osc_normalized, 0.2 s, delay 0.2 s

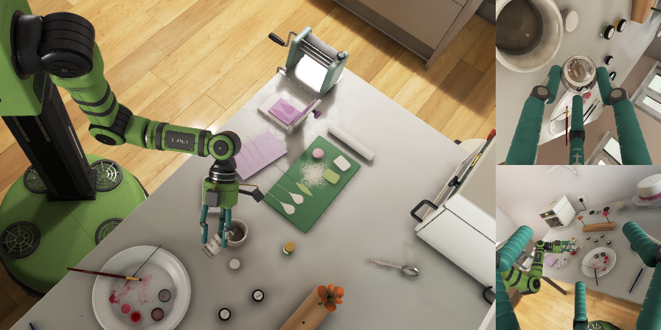R 434 -87 461, 21 97 -7, 98 -21 4, 102. L 311 492 75, 76 -10 -64, 56 59 58, 44. Camera 688 427 1215, -45 12 -89, 7 99 10

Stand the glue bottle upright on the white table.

[0.000, 0.000, 0.000, 0.000, 0.000, 0.000, -1.00, 0.025, -0.016, 0.000, 0.171, 0.030, -0.127, 0.23]
